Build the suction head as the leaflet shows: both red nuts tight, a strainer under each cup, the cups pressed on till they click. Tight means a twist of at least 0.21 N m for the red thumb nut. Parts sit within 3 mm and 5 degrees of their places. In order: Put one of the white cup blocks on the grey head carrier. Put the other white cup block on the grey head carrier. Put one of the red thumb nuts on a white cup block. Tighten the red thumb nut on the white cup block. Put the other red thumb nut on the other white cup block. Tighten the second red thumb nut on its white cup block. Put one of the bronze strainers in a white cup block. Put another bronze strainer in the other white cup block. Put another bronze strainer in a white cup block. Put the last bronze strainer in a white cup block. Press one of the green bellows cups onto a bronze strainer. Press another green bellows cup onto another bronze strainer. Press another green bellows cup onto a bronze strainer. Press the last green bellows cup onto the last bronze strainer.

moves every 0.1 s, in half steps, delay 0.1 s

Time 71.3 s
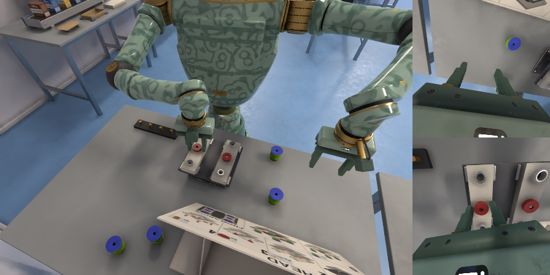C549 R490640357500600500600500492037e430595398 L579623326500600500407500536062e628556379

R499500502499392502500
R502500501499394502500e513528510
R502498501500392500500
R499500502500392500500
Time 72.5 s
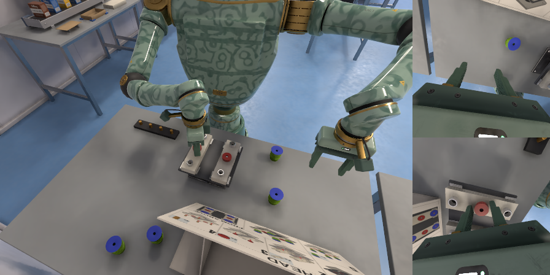C549 R490640357500600500492500600037e436606401 L579623326500600500407500536062e628556378

R499500502500588500500
R500500500500606500500e488478493
R500500500501610498500
R500500500499608497500
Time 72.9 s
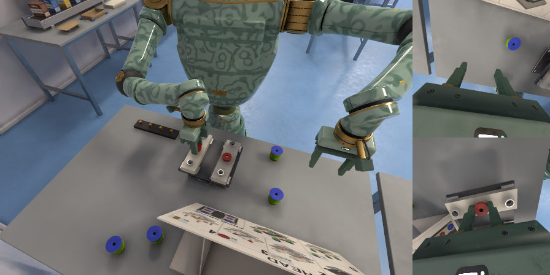C549 R489640358500600500545500589028e434602400 L579623327500600500407500536062e628556378

R500500500500608500500
R500500500500608500500e491480492
R500500500499608497500
R500500500499608497500
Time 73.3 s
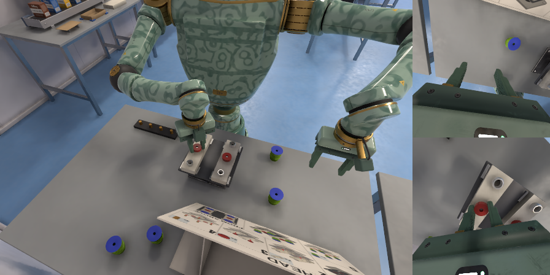C549 R490640358500600500596500527028e431597398 L579623327500600500407500536062e628556378

R500500500499608497500
R500500500499608497500
R500500500499608497500e493482496
R500500500499608497500
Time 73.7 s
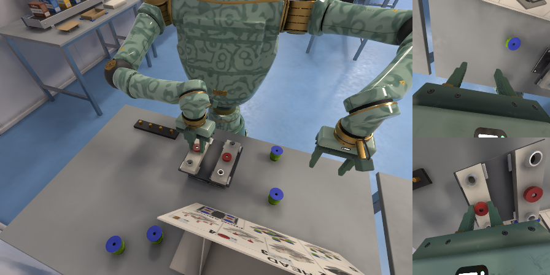C549 R490640358499600500585500447028e429591396 L579623326500600500407500536062e628556379

R500500500499610497500
R500500500499610497500
R499500502499608497500e494482499
R499500502498608499500
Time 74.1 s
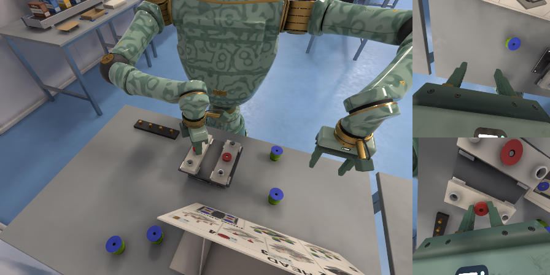C549 R490640358500600500518501402028e428586395 L579623326500600500407500536062e628556378

R499500502498606499500
R499500502498608499500
R499500502498606499500
R499500502500606500500
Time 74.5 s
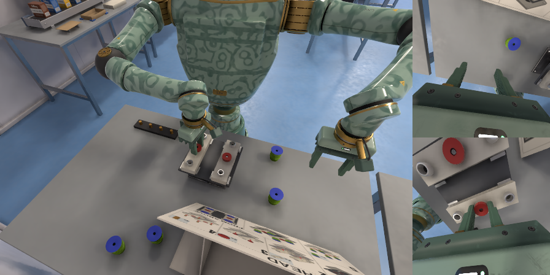C549 R490641357500600500448500414028e428581394 L579623326500600500407500536062e628556378

R499500502501608498500e499482497
R499500502499608497500
R499500502500606500500
R501500503501606498500
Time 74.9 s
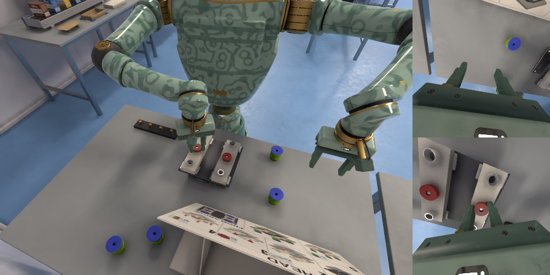C549 R490641357500600500400500491028e428576394 L579623326500600500407500536062e628556378

R501500503499608497500
R501500503499608497500
R501500503499592497510
R501500503499514497509
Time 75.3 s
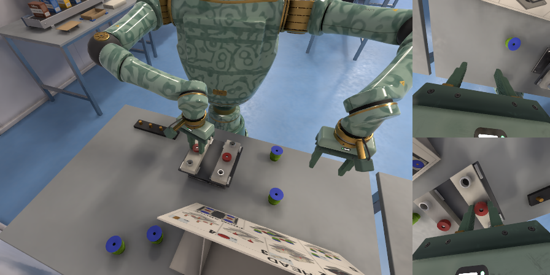C549 R489641357500600500426500567028e428569393 L579623326500600500407500536062e628556378

R501500503498434499500e494526503
R500498500500398500500
R500498500500392500500
R500500500500392500500
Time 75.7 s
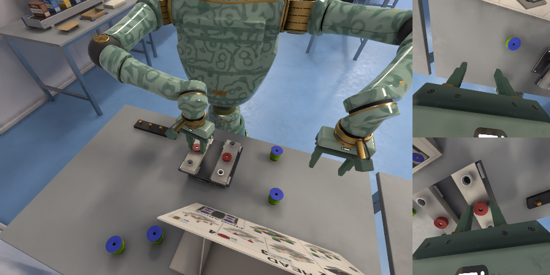C549 R490641358500600500415500553037e428572393 L579623326500600500407500536062e628556378

R499500502499392502500
R500500500499392502500
R500498500499392502500
R501500503499392502500
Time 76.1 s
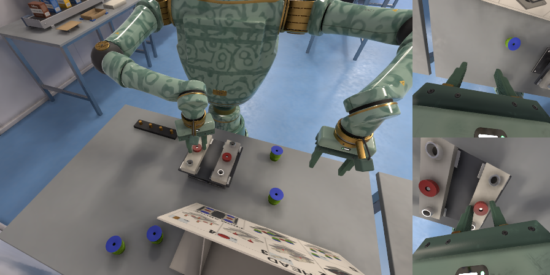C549 R489641358500600500404500474037e427577394 L579623326500600500407500536062e628556379

R499500502500392500500e502530505
R500500500500392500500
R500500500499392502500
R500498500499394502500
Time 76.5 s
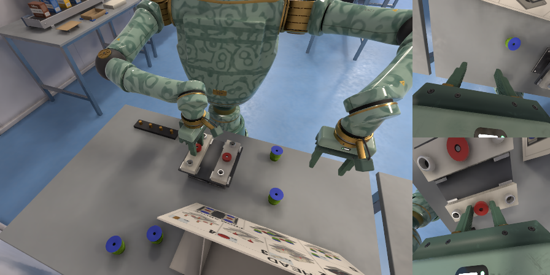C549 R489641357501600500464501407037e427583395 L579623326500600500407500536062e628556379

R502498501499392502500
R501500503499392502500e506530506
R499500502499392502500
R500500500499394502500
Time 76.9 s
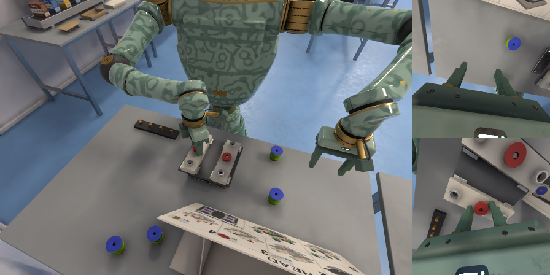C549 R490641358500600500545500411037e428589396 L579623326500600500407500536062e628556378

R502500501500392500500
R502500501500392500500
R499500502499392502500e509526508
R497498501499394502500
